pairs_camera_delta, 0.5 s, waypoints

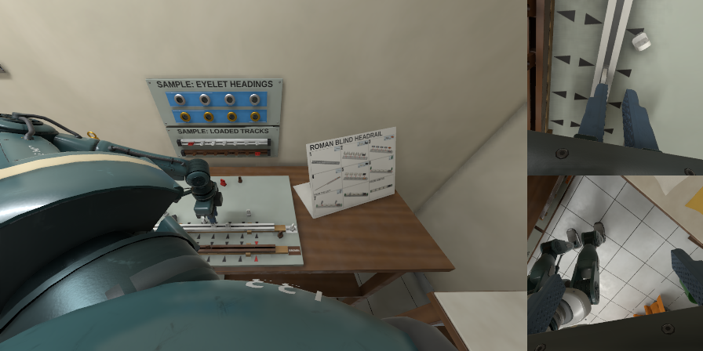R 405 166 2, 0 74 68, 77 43 -47, 110. L -176 144 617, 1 72 69, -2 -69 72, 17. Base. Head 40 43. Camera 614, 0 -73 -68

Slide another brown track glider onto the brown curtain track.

R: position x=+0 y=-1 z=+1 | L: position x=+55 y=-137 z=+139 rotation rx=-0.9 ry=+7.3 rz=+7.5 | base forward=+0 left=+0 turn_left=+0.0 | head pan=-0.1 tilt=+0.0
